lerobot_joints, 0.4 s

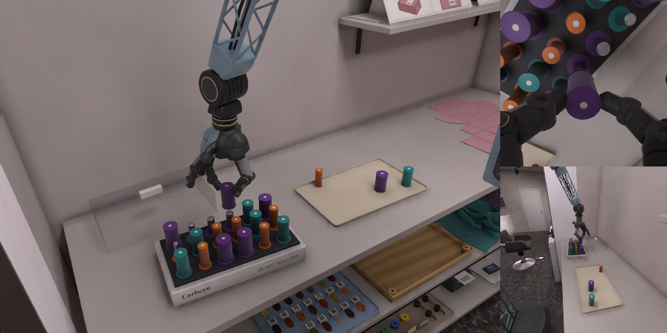R joints -29 63 -7 89 14 25 -17, 733 303 193, 6 3 -100, 87 50 7, 32, tips 0 -29 175, 30 95 176, 0 26 178, -30 101 174. Torso joints 874. Camera -17 663 750, 74 -43 -52, -53 -85 -5
{"j1.pos": -28.8, "j2.pos": 62.9, "j3.pos": -6.7, "j4.pos": 89.2, "j5.pos": 14.3, "j6.pos": 24.7, "j7.pos": -16.7, "grip.pos": 21, "thumb_x.pos": 0.0, "thumb_y.pos": -29.3, "thumb_z.pos": 175.4, "index_x.pos": 30.3, "index_y.pos": 94.8, "index_z.pos": 176.4, "middle_x.pos": 0.0, "middle_y.pos": 25.8, "middle_z.pos": 177.6, "ring_x.pos": -30.3, "ring_y.pos": 101.1, "ring_z.pos": 174.1, "t1.pos": 874.5}

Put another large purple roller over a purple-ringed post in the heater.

{"j1.pos": -27.9, "j2.pos": 64.8, "j3.pos": -5.7, "j4.pos": 88.3, "j5.pos": 14.5, "j6.pos": 23.2, "j7.pos": -17.3, "grip.pos": 11, "thumb_x.pos": 0.0, "thumb_y.pos": -18.2, "thumb_z.pos": 172.5, "index_x.pos": 30.3, "index_y.pos": 95.4, "index_z.pos": 175.9, "middle_x.pos": 0.0, "middle_y.pos": 9.4, "middle_z.pos": 172.4, "ring_x.pos": -30.3, "ring_y.pos": 100.7, "ring_z.pos": 174.3, "t1.pos": 874.5}
